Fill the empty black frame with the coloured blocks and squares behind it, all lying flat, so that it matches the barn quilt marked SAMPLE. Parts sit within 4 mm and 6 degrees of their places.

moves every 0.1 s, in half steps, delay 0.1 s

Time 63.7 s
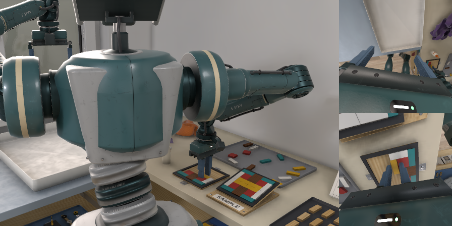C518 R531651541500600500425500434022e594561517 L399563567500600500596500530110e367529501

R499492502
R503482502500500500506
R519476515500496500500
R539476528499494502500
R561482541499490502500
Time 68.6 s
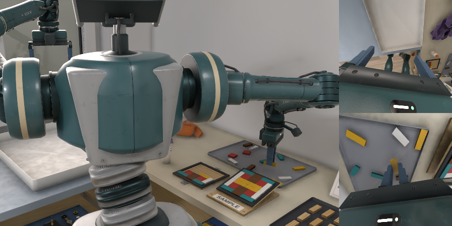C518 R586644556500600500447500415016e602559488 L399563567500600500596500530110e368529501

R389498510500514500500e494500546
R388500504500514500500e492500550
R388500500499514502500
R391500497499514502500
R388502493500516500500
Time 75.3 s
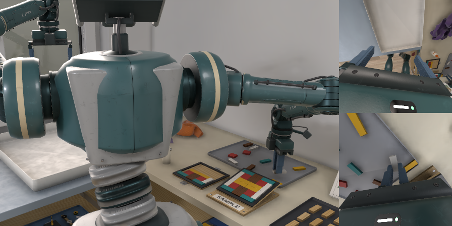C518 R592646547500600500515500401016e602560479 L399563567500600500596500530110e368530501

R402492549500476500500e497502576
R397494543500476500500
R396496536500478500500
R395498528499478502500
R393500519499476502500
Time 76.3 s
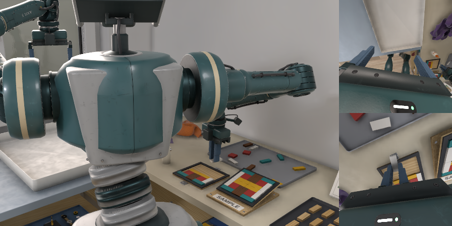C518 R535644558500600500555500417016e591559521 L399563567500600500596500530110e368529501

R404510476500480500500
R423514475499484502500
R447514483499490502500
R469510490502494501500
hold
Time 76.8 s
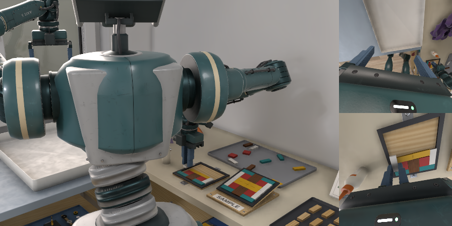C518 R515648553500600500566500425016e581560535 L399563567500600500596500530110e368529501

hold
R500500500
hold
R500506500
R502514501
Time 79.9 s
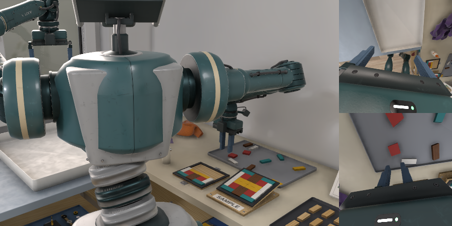C518 R560645587500600500567500426028e589559524 L399563567500600500596500530110e368529501

R583502563
R583504563e472506537
R578506559e464510546
R572508555e457516549
R559512542
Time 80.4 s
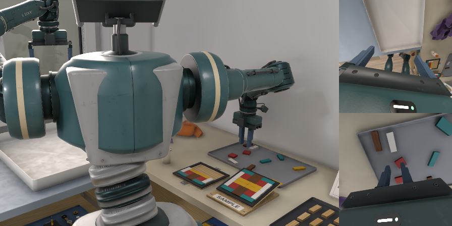C518 R581646603499600500567500426028e581562535 L399563567500600500596500530110e368530501

R541514529
R523512517
R509506508
R502502501501500498500
hold
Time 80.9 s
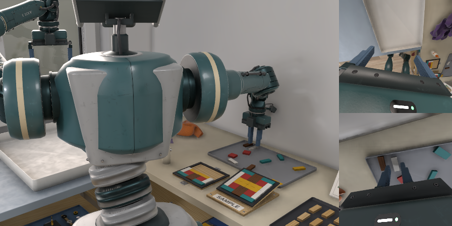C518 R589649609499600500567500426028e576565540 L399563567500600500596500530110e368530501

hold
hold
R502510501
R502518501
R500518500
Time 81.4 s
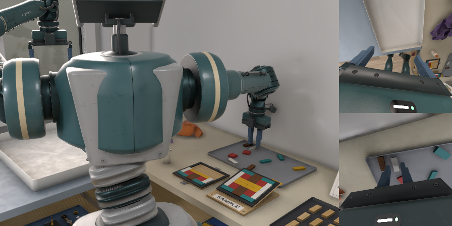C518 R589650609500600500567500426028e575567540 L399563567500600500596500530110e368530501

R500512500
hold
hold
hold
R500500500500500500485
hold
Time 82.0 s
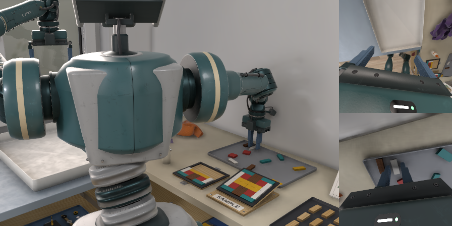C518 R589652609500600500567500426026e574568541 L399563567500600500596500530110e368530502

hold
hold
R500494500
R500484500
R494476491
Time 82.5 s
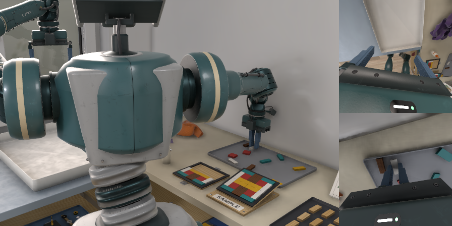C518 R589651609500600500567500426016e575567540 L399563567500600500596500530110e368530501

R481474474
R468476453
R454482438
R446488425
R440492419
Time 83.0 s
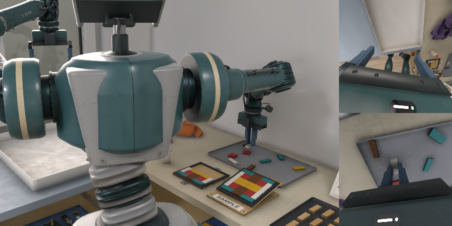C518 R580645596501600501567500426016e588559527 L399563567500600500596500530110e368530502

R440494416
R440496416
R440500416
R440500416
R441500415
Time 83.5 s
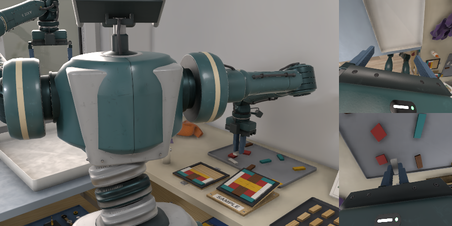C518 R564644574500600501567500426016e596559511 L399563567500600500596500530110e368530502

R441502415
R440504416
R440506416
R444508421
R450512430
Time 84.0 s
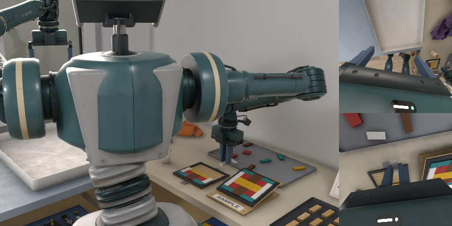C518 R548645551500600501567500426016e599559504 L399563567500600500596500530110e368530502

R462514445
R473514461
R483510478
R492504490
hold
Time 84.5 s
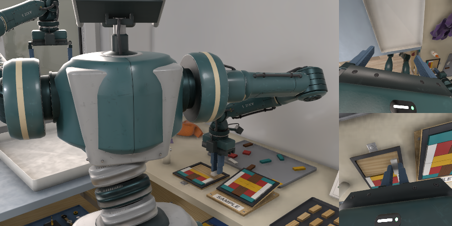C518 R542648542500600500567500426016e599559504 L399563567500600500596500530110e368530502

R500500500
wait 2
R502514501
R503524499
R502520497
R502508494500502500500
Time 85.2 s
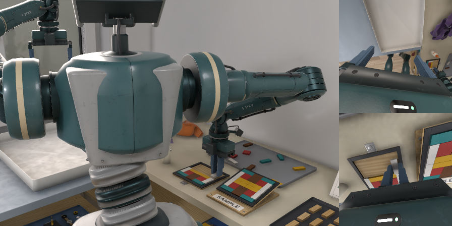C518 R542651542500600500567500426016e598560506 L399563567500600500596500530110e368530501

R500502493
R500502496500500500506
hold
hold
hold
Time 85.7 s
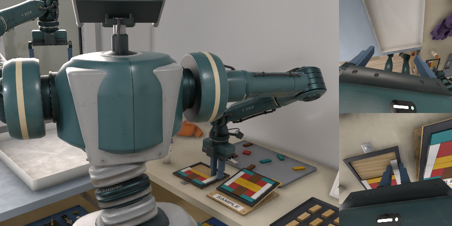C518 R542652541500600500567500425022e599560506 L399563567500600500596500530110e368530501

R500498500
R500490500
R501480503500500500506
R515476517500504500500
R535476534500508500500
R557482548500512500500
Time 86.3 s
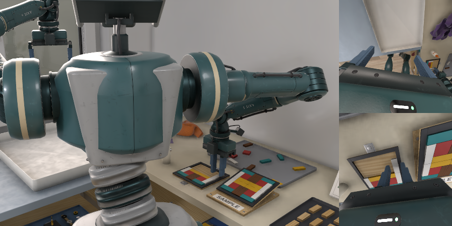C518 R544648543500600500565500424028e600559502 L399563567500600500596500530110e368530501

R572486558500514500500
R583490560500516500500
R588492556500516500500
R595496549500516500500e501504487
R596498540500516500500e500504488
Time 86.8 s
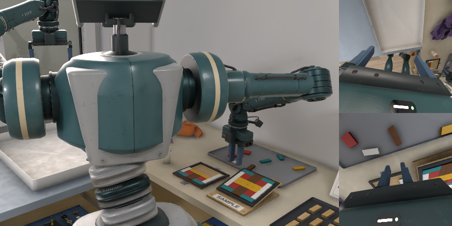C518 R565644558499600500554500416028e601559498 L399563567500600500596500530110e368530501

R598500532501518498500e501504491
R598500525501518498500e500500496
R602502515500516500500e500502496
R603502509500516500500e500502496
R607504500501518498500e502502494
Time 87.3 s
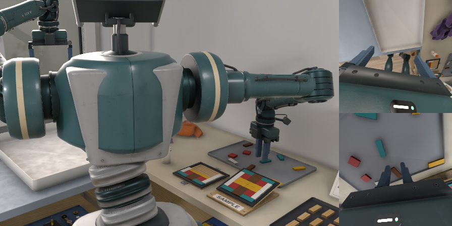C518 R592644565499600500540500409028e601559496 L399563567500600500596500530110e368529501

R607506492501518498500e500504496
R600510485500514500500
R583512484500512500500
R564514486501510498500
R543514489501506498500
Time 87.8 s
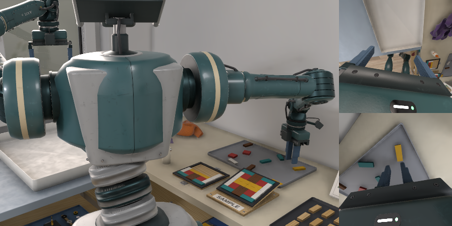C518 R617647563499600500527500404028e601559496 L399563567500600500596500530110e368529501

R520508494
hold
hold
R500510500498502499500
R500520500
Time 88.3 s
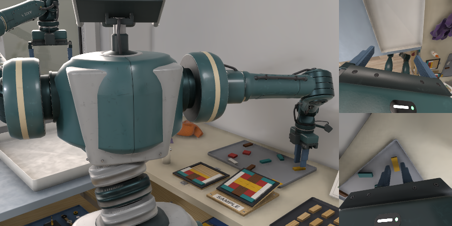C518 R621648562500600500526500403028e601559497 L399563567500600500596500530110e368529501

R500520500
R500512500
hold
hold
R500500500500500500485
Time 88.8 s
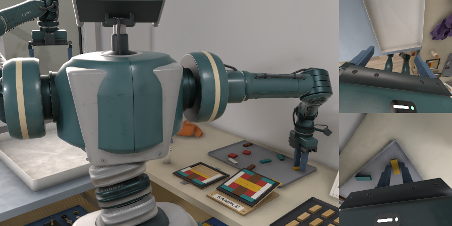C518 R621652562500600500525500403028e600559499 L399563567500600500596500530110e368529501

hold
hold
hold
R500498500
R500488500
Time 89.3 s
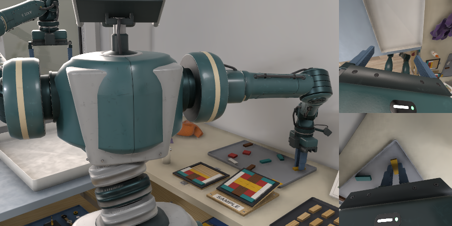C518 R621652562500600500525500403016e600559499 L399563567500600500596500530110e368529501

R496478500
R476474501500508500500
R452476505500516500500
R426480505500526500500
R408484503500532500500e502504482
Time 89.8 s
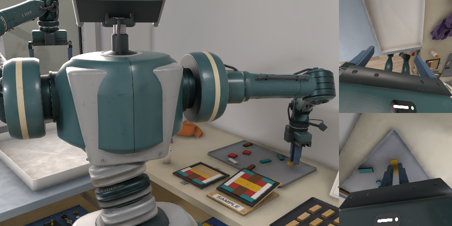C518 R612646562500600500514500401016e601559494 L399563567500600500596500530110e368529501

R397490498500536500500
R390494498500540500500
R388496493499540502500
R389498488499540502500
R389498484500540500500
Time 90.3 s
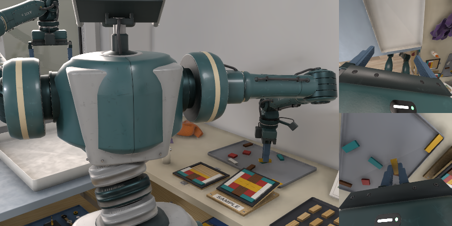C518 R583644561500600500479500402016e601558493 L399563567500600500596500530110e368529502

R390500479500540500500
R392502476499540502500
R392502472499542502500
R393504467500542500500
R397506465500540500500
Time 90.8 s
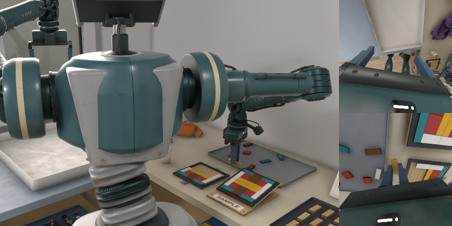C518 R554644553500600500445500416016e600558502 L399563567500600500596500530110e368529502

R406508466500536500500
R419512467499532502500
R441514474499524502500
R461514482500516500500
R480508490
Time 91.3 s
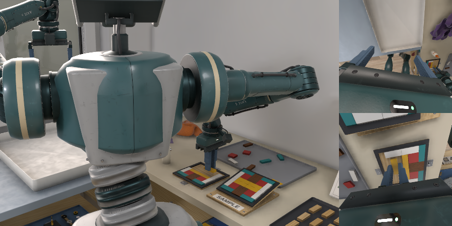C518 R535648546500600500426500432016e595560513 L399563567500600500596500530110e368529501

hold
R500500500
hold
hold
hold
hold
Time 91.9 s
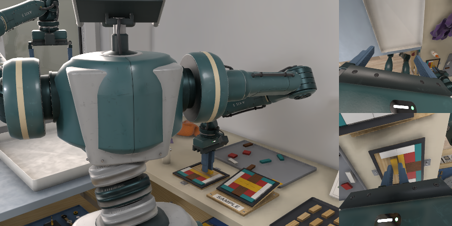C518 R534648545500600500426500433016e595561514 L399563567500600500596500530110e368529501

R502500501
hold
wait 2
R500510500
R501520498500502500500
R500518493
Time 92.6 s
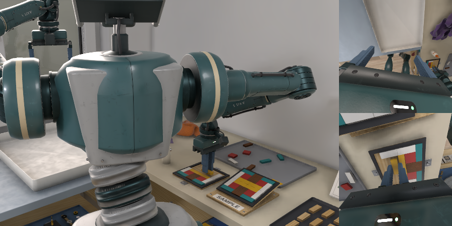C518 R534650545500600500425500433016e595561515 L399563567500600500596500530110e368529501

R500508493
R500502493
R500502496500500500506
hold
hold
